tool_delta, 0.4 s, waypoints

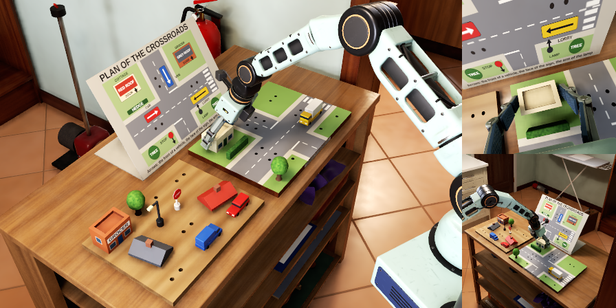R -53 935 1153, -35 90 26, 58 0 81, 96. Camera 985, -1 66 75, 100 2 0

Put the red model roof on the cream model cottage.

R510495470500500501500
